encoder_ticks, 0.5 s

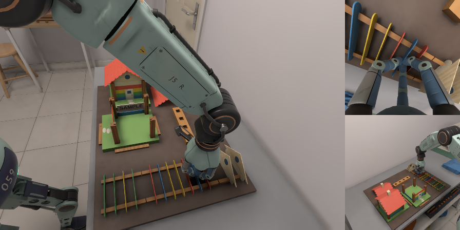R joints 11 51 74 2 47 -12, 584 -117 834, 0 0 -100, 100 0 0, 0, tips 0 -8 146, 5 4 146, -5 4 145. Torso joints 283. Base. Camera 409 -334 1320, 25 67 -70, 96 -27 8
2171,2631,2894,2066,2584,1914,0,0,-8,146,5,4,146,-5,4,145,283,0,0,2048

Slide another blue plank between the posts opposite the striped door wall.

2169,2549,2904,2064,2655,1918,29,0,16,130,-21,-13,121,23,-13,121,283,0,0,2048
